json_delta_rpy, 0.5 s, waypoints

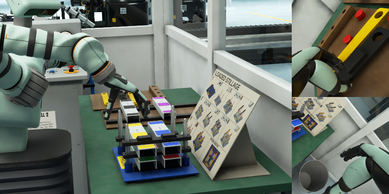R 335 -443 280, -1 0 -100, 100 0 -1, 81, tips 13 -10 103, 18 89 104, 3 90 105. L 451 728 36, 0 9 -100, -100 0 0, 25, tips 13 -20 104, 18 -57 105, 4 -57 105. Base. Camera 197 -1641 648, 15 95 -26, 99 -17 -3

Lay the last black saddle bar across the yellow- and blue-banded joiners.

{"right": {"position": {"x": -0.6, "y": -0.8, "z": -0.2}, "rotation": {"roll": 0.1, "pitch": -0.4, "yaw": 0.0}}, "left": {"position": {"x": 0.1, "y": -83.9, "z": 53.7}, "rotation": {"roll": -0.1, "pitch": 0.1, "yaw": -10.0}, "grip": 0.13, "thumb": {"thumb_x": 1.7, "thumb_y": -17.1, "thumb_z": -4.7}, "index": {"index_x": -1.2, "index_y": 11.8, "index_z": -2.7}, "middle": {"middle_x": 0.1, "middle_y": 5.8, "middle_z": -2.1}}, "base": {"forward": 0.0, "left": 0.1, "turn_left": 0.0}}
